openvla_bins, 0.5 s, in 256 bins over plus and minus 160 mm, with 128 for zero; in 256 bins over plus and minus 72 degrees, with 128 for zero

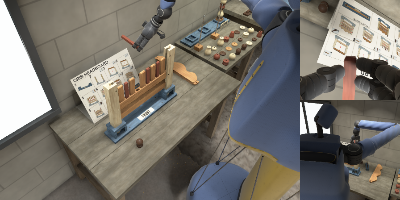R -65 -311 1382, -52 47 72, -31 68 -67, 15, tips 0 -19 176, 15 18 177, -15 18 177. Base. Camera 1889, 1 -68 -74

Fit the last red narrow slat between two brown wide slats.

135 127 125 128 127 129 0 128 128 128 128 128 128 128 128 128 116 214 117
